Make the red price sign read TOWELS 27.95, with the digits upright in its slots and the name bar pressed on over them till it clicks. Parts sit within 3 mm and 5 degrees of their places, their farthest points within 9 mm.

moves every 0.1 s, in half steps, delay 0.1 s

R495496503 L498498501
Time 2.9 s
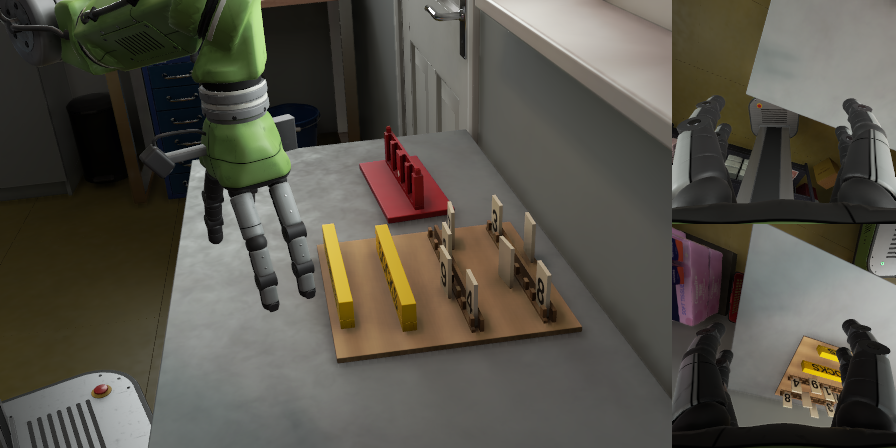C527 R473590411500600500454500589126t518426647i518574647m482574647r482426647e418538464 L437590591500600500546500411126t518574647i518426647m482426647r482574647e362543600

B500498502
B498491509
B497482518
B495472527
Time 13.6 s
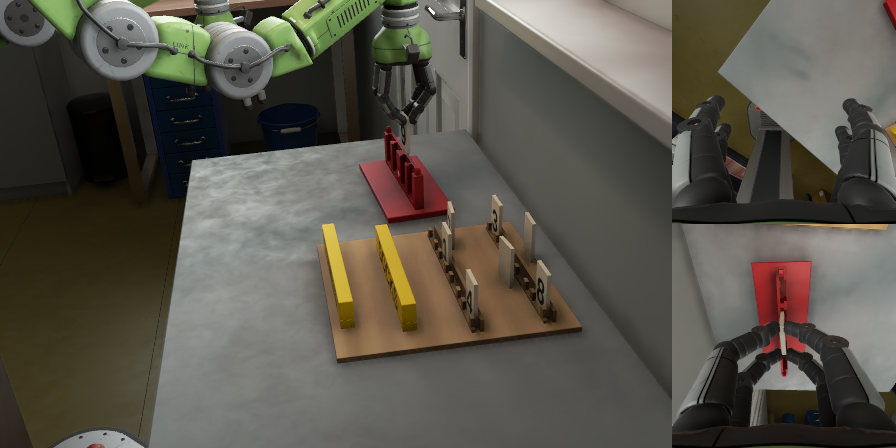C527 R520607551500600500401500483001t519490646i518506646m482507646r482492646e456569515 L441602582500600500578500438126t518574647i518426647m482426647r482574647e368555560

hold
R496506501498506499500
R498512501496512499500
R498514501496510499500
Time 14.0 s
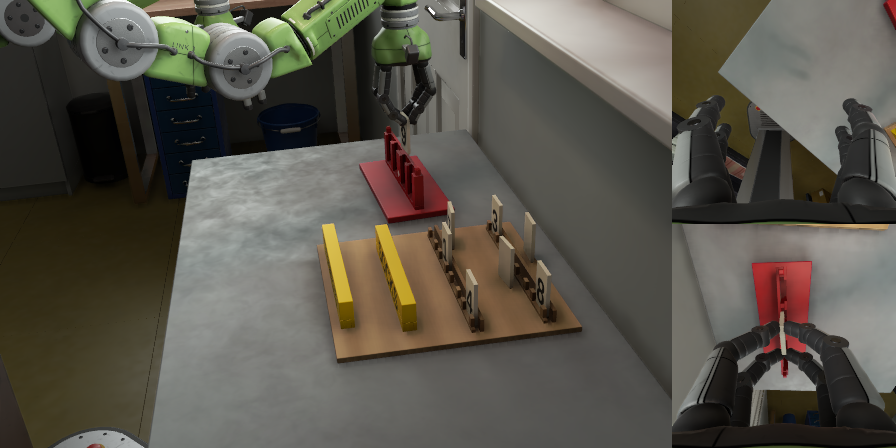C527 R520608551500600499401500486001t519490646i518506646m482507646r482492646e456569515 L441602582500600500578500438126t518574647i518426647m482426647r482574647e369555560

R498510501
R496510501
R496512499
R497518497
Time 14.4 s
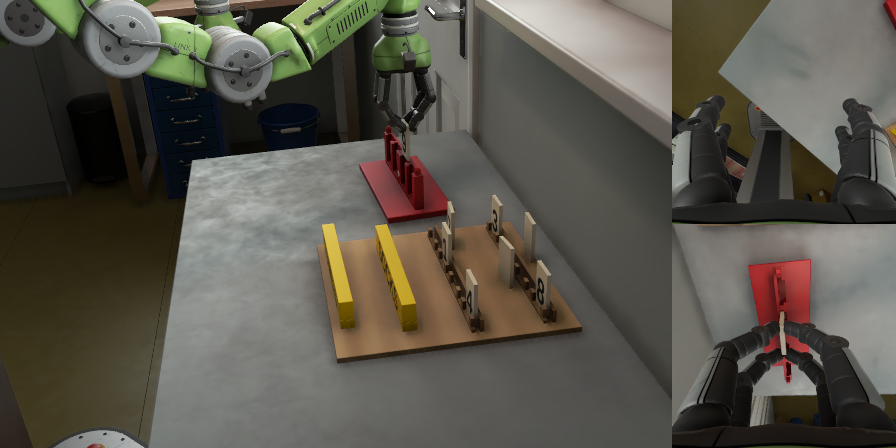C527 R520611551500600498401500489001t519490646i518506646m482507646r482492647e455571515 L441602582500600500578500438126t518574647i518426647m482426647r482574647e368555560

R496524499
R496532499
R496534499
R496532499
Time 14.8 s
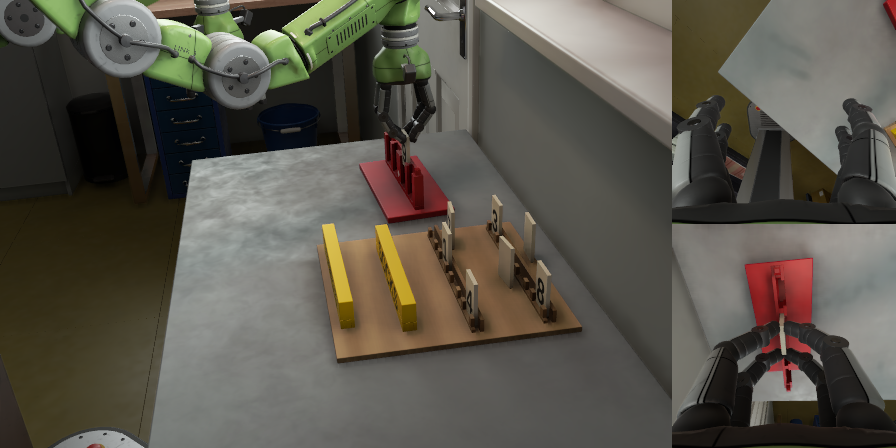C527 R520617551500600498401500488001t519490646i518506646m482507646r482492647e454573515 L441602582500600500578500438126t518574647i518426647m482426647r482574647e369555560

R496526499
R498518499
R498512499
hold
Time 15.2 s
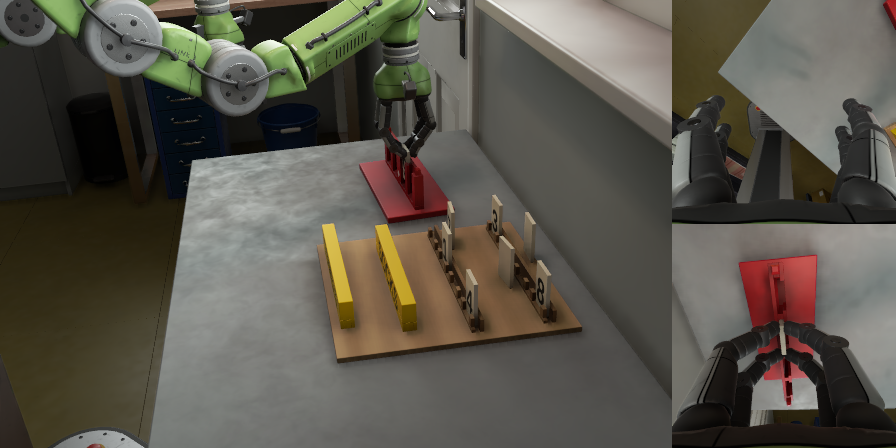C527 R520622551500600498401500488001t519490646i518506646m482507646r482492647e454575515 L441602582500600500578500438126t518574647i518426647m482426647r482574647e368555560

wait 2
R496498499t500505498i500493497m500493497r500508497
R496500499t500502499i500498499m500497499r500503499
Rt500499500i500501500m500501500r500499500
Rt500499500i500501500m500501500
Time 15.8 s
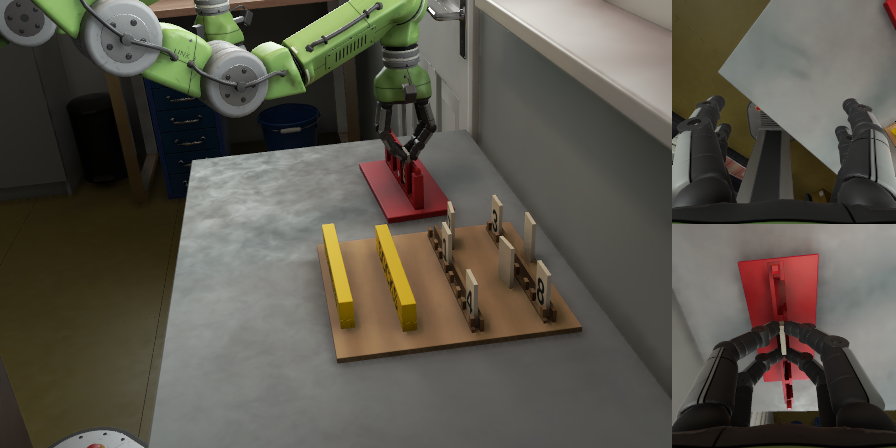C527 R520623551501600498401500489002t519489646i518507646m482508647r482492647e454575514 L441602582500600500578500438126t518574647i518426647m482426647r482574647e369555560

Rt500498500i500501500m500502500r500498500
R498496499t500498500i500502500m500503500r500497500
R499476496t500494500i500507500m500508500r500492500
R506454485t500490500i500512500m500513500r500486500
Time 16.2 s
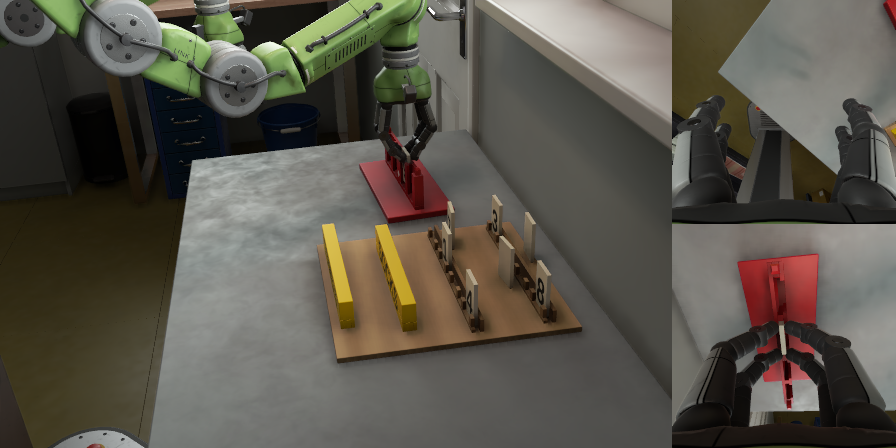C527 R520623551500600498401500488007t519486646i518509646m482510646r482489646e454575514 L441602582500600500578500438126t518574647i518426647m482426647r482574647e369555560

R522448458501500498500t500493500i500511500m500510500r500490500
R541458428500502494500
R552474411501502490500
R556488404501502488500
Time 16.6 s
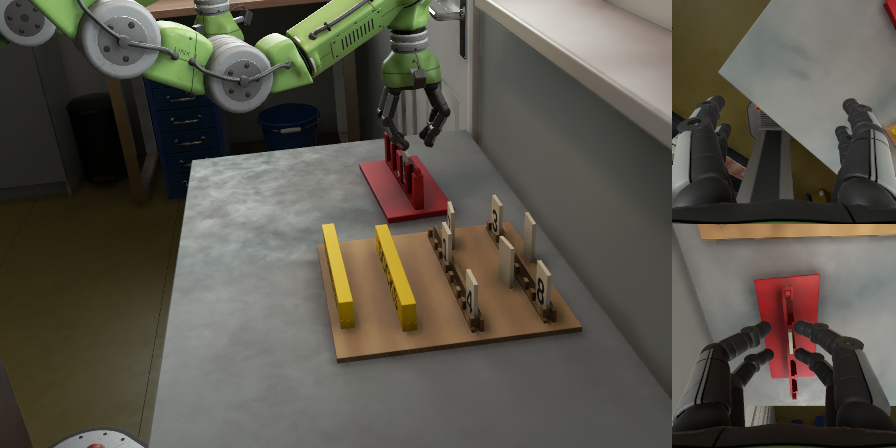C527 R527614541503600498401503489026t519478646i518520646m482521646r482478646e457572509 L441602582500600500578500438126t518574647i518426647m482426647r482574647e368555560

R556498404501504488500
R556498406501504488500
R556496406502504486500
R556496406502502486500
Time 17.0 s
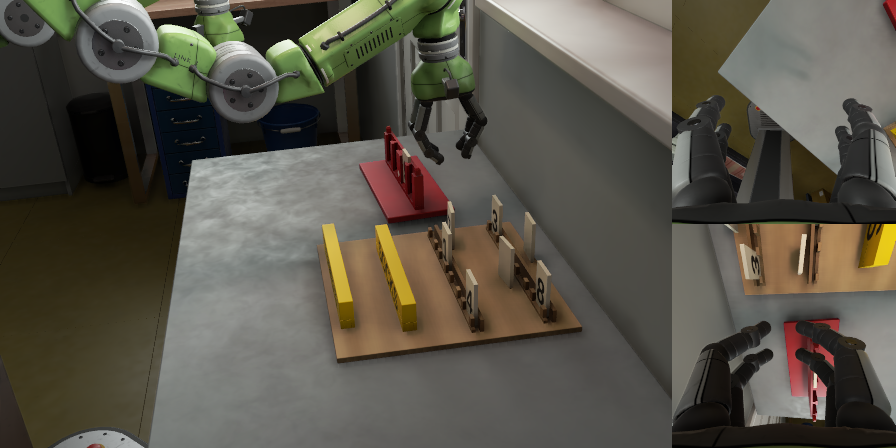C527 R539613521511599500401511491027t519478646i518521647m482521646r482478647e461573500 L441602582500600500578500438126t518574647i518426647m482426647r482574647e368555560

R556498406502502486500
R556498406502504486500
R554506405502504486500
R552514411501502488500
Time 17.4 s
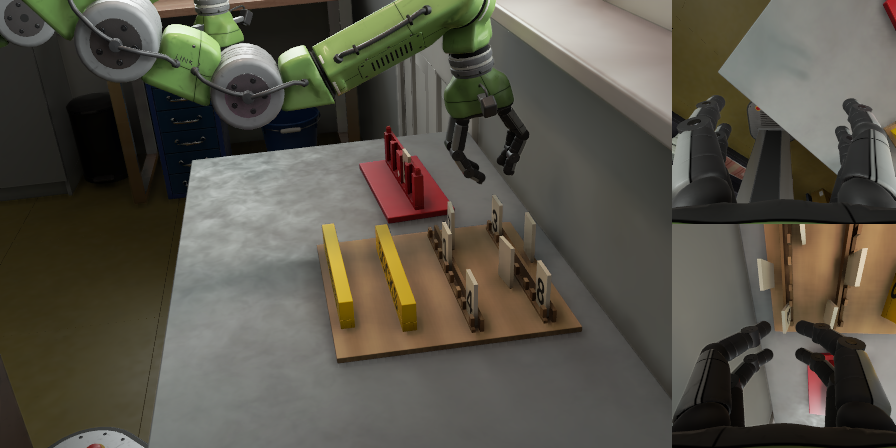C527 R551613501520598501402520494027t519478646i518521647m482522646r482478647e465571491 L441602582500600500578500438126t518574647i518426647m482426647r482574647e368555560

R537528434
R521536462
R506528487
R499510498501502496500
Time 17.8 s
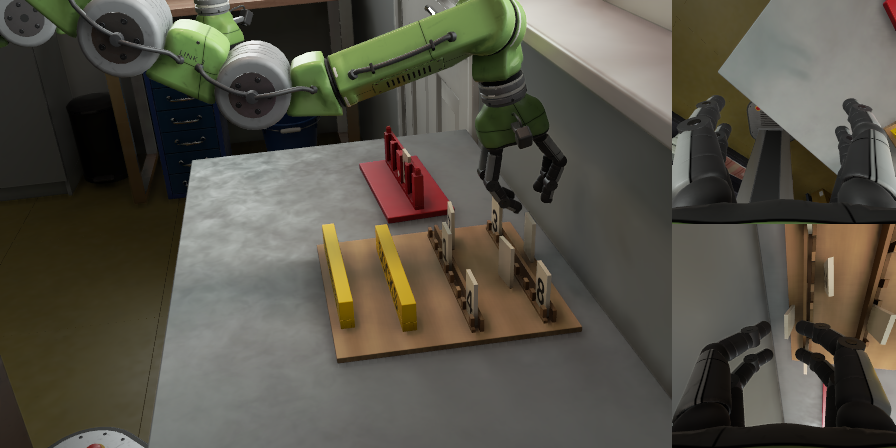C527 R559620489524597501403524494027t519478646i518521647m482522646r482478647e467569486 L441602582500600500578500438126t518574647i518426647m482426647r482574647e368555560

hold
hold
hold
hold
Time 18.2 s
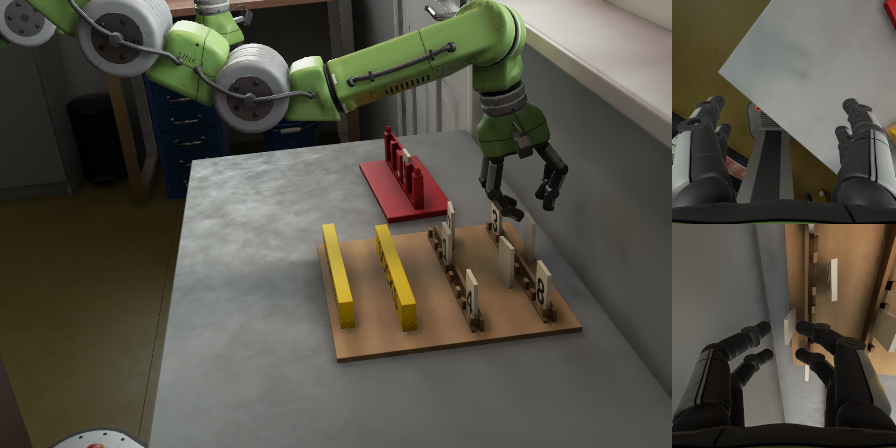C527 R559620489525597502403525495027t519478646i518521647m482522646r482478647e466570486 L441602582500600500578500438126t518574647i518426647m482426647r482574647e368555560

R499510498498498499500t500504500i500495500m500495500r500505500
R501522498
R499528498t500504500i500495500m500495500r500505500
R498522499500500500500t500504500i500495500m500495500r500505500
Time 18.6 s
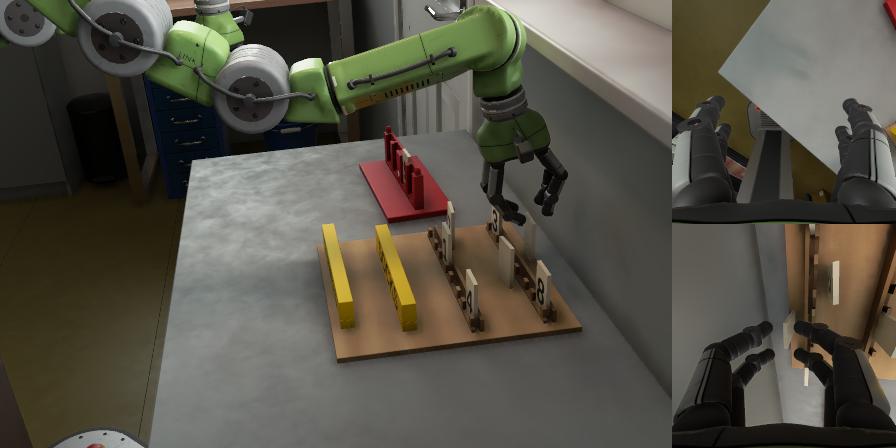C527 R559624489525597501403525494019t519482646i518517647m482518647r482482647e466571486 L441602582500600500578500438126t518574647i518426647m482426647r482574647e368555560

R496514499t500504500i500495500m500495500r500505500
R496506499t500504500i500495500m500495500r500505500
R496502499t500504500i500495500m500495500r500505500
Rt500504500i500495500m500495500r500505500
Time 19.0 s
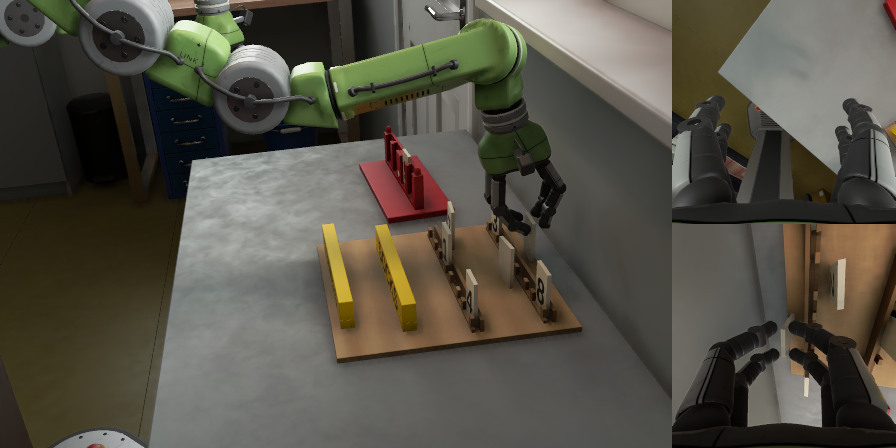C527 R559627489525597501403525494009t519487646i518512647m482512647r482488647e466571486 L441602582500600500578500438126t518574647i518426647m482426647r482574647e368555560

Rt500504500i500495500m500495500r500505500
Rt500504500i500495500m500495500r500505500
Rt500502499i500496498m500496498r500504498
Rt500505497i500491495m500491495r500509495
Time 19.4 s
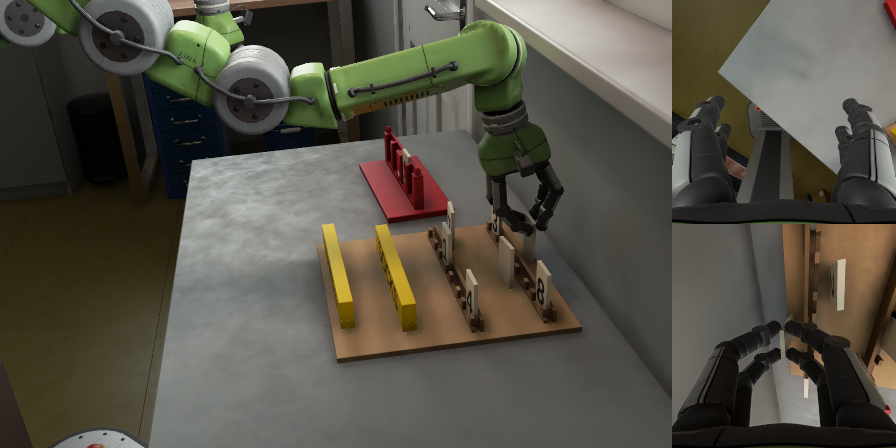C527 R559627489525597501403525494003t519490647i518509648m482509648r482490648e466571486 L441602582500600500578500438126t518574647i518426647m482426647r482574647e368555560

R498494501t500509495i500486492m500485492r500514492
R498472501i500486493r500514493
R496444501500502500500m500485493
R493416502502510501500
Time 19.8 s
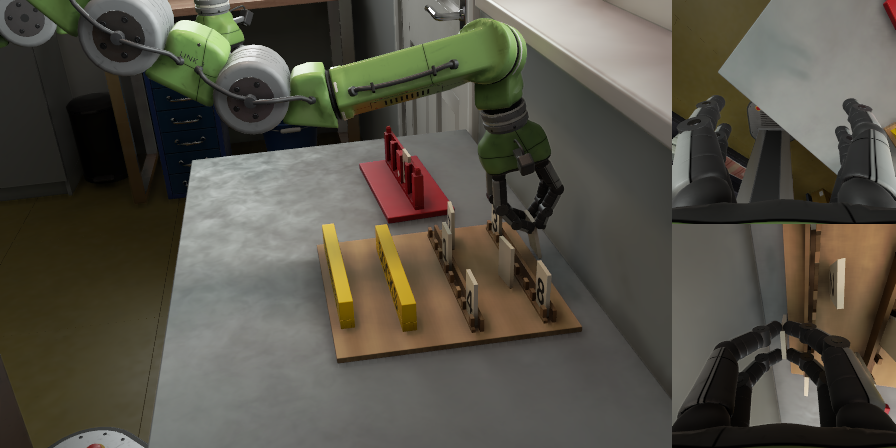C527 R560624489525597501403525494000t519491646i518507646m482508646r482492646e467570486 L441602582500600500578500438126t518574647i518426647m482426647r482574647e368555560

R489402509506524502500
R481414522511548505500
R471442536516572509500
R467468545518586509500
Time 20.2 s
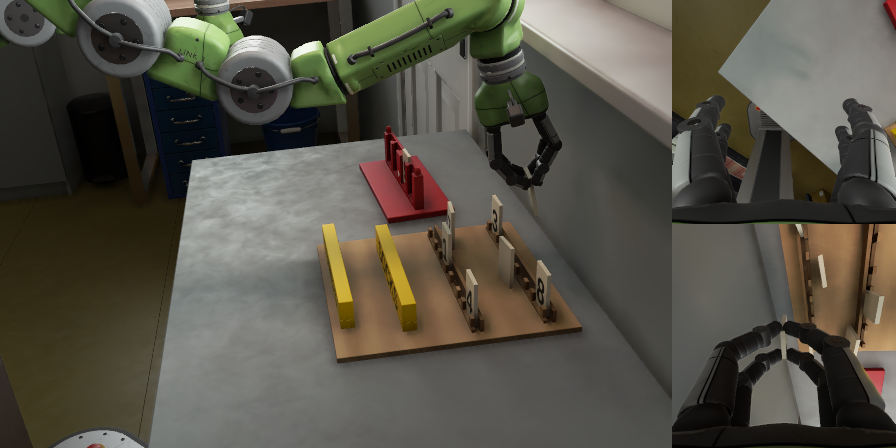C527 R557607492523597501405523519000t519491646i518507646m482508646r482492646e468567488 L441602582500600500578500438126t518574647i518426647m482426647r482574647e368555560

R464484548518588509500
R461490549518588509500
R462492547516588509500
R460496547514588508500
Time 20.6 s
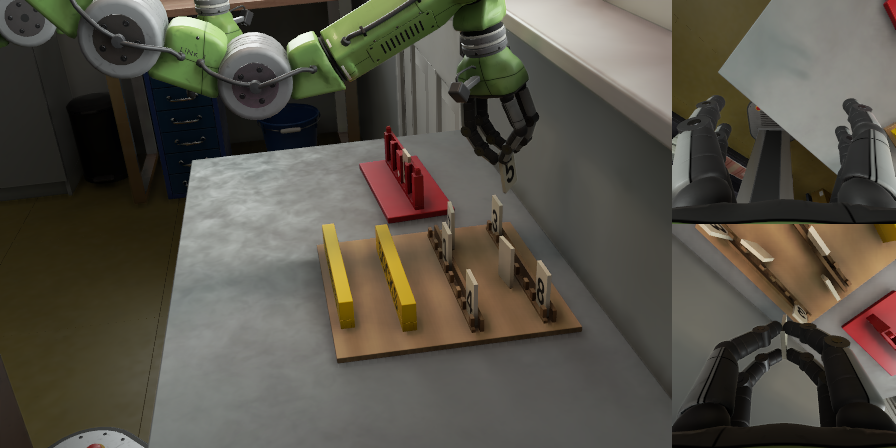C527 R550604502518598501434512574000t519491646i518507646m482508646r482492646e466568493 L441602582500600500578500438126t518574647i518426647m482426647r482574647e368555560

R460496547514590508500
R461494549514590508500
R462494547512588508500
R462496547510588509500
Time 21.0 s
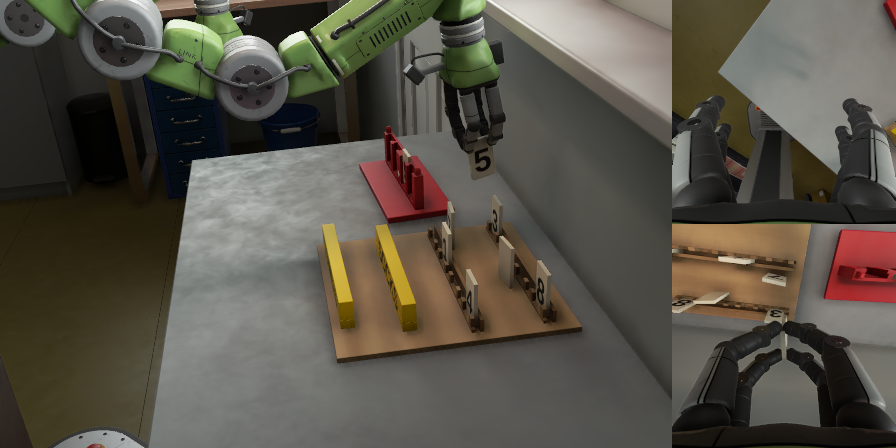C527 R542603512513599501492501600000t519491646i518507646m482508646r482492646e464570498 L441602582500600500578500438126t518574647i518426647m482426647r482574647e368555560

R462494547510588509500
R462492547508590508500
R462494547506590508500
R461494549506590508500
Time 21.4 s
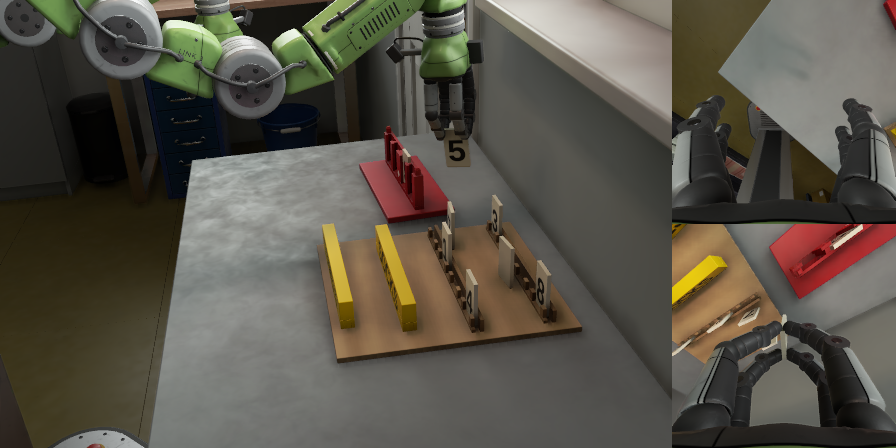C527 R535603522507600500553496585000t519491646i518507646m482508646r482492646e462571503 L441602582500600500578500438126t518574647i518426647m482426647r482574647e368555560

R461496549504590507500
R458498553502588507500
R454502553502582507500
R457514548503558505500
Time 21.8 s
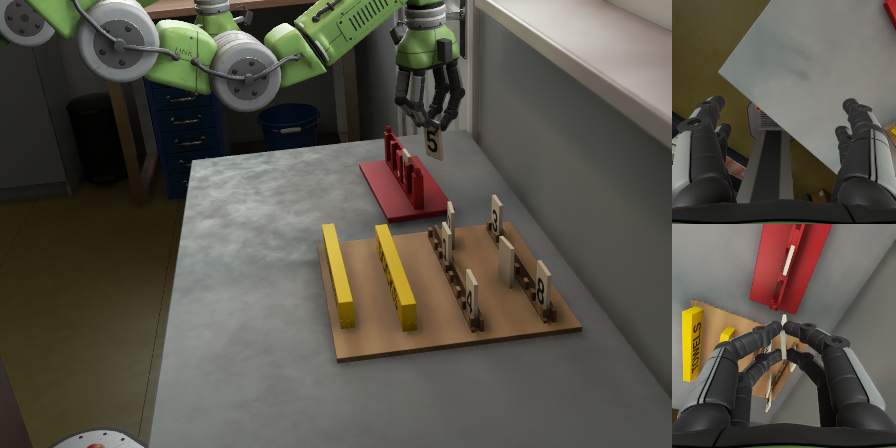C527 R527603533502600499593498537000t519491646i518507646m482508646r482492646e458569508 L441602582500600500578500438126t518574647i518426647m482426647r482574647e368555560

R467524536501530502500
R482520520501510502500
hold
Re496490499
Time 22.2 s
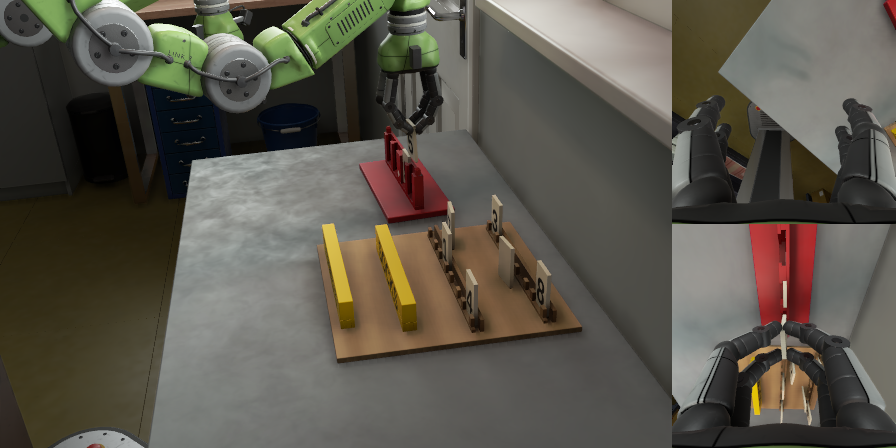C527 R522607539500600500599500517000t519491646i518507646m482508646r482492646e456572509 L441602582500600500578500438126t518574647i518426647m482426647r482574647e369555560

hold
hold
hold
R494506498500504500500e498502499
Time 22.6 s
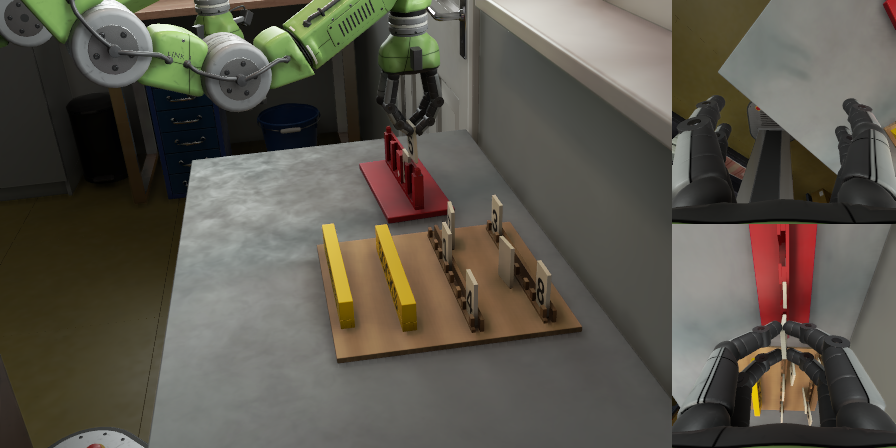C527 R522607539500600500598500517000t519491646i518507646m482508646r482492646e456571509 L441602582500600500578500438126t518574647i518426647m482426647r482574647e368555560

R495514496501508498500e496506499
R497518497e496506499
R496514499e500504500
R496510499500500500500e502504501
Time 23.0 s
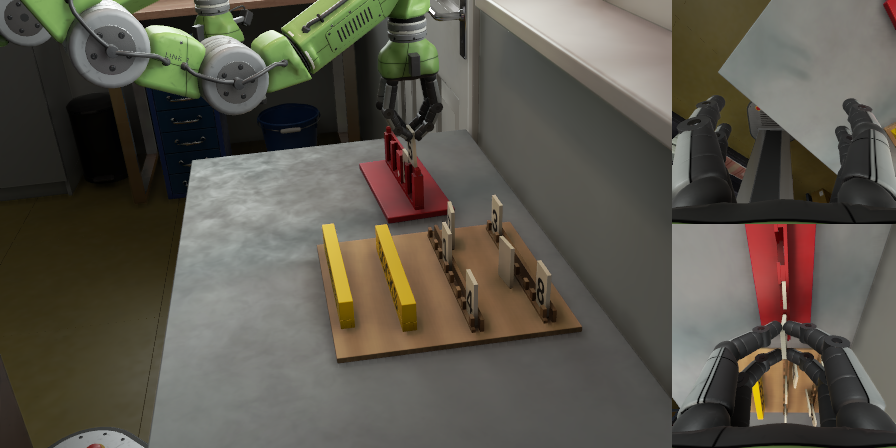C527 R522610539500600500599500514000t519491646i518507646m482508646r482492646e455572509 L441602582500600500578500438126t518574647i518426647m482426647r482574647e368555560

R496510499r500513495e500506500
R500514500e500504500
R500520500
R500526500
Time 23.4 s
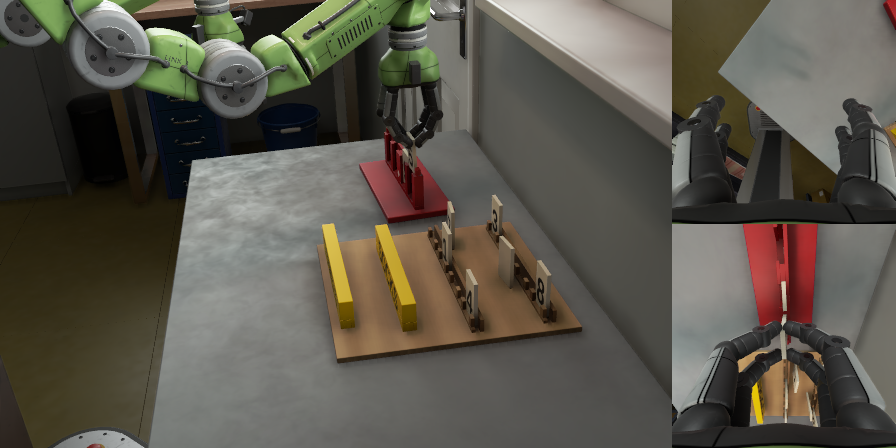C527 R522613539500600500599500514000t519491646i518507646m482508646r482492646e455573508 L441602582500600500578500438126t518574647i518426647m482426647r482574647e369555560

R498530499
R498528499
R496522501
R496516499
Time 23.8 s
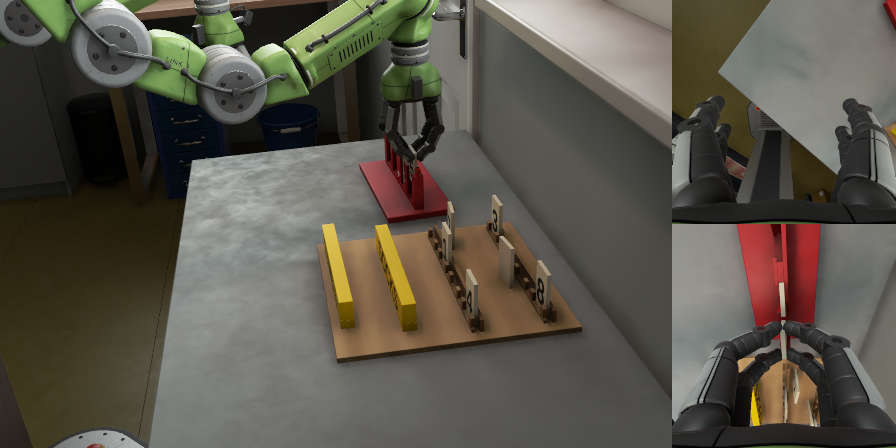C527 R522619539500600500599500514000t519491645i518507646m482508646r482492646e454576508 L441602582500600500578500438126t518574647i518426647m482426647r482574647e368555560

R496510499
hold
hold
hold
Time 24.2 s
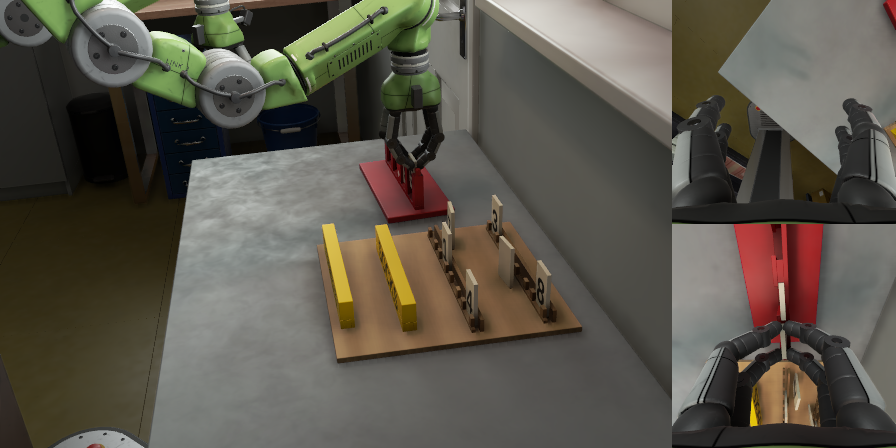C527 R522622539500600500599500514000t519491645i518507646m482508646r482492646e453576508 L441602582500600500578500438126t518574647i518426647m482426647r482574647e368555560

R498498499t500504498i500493497m500492496r500507497
R498500499t500499500i500499500m500499500r500501500
Ri500501500m500501500r500499500
R496500499t500499500i500502500m500501500r500498500
R496498499t500498500i500502500m500502500r500498500
R496494499t500497500i500503500m500502500r500497500
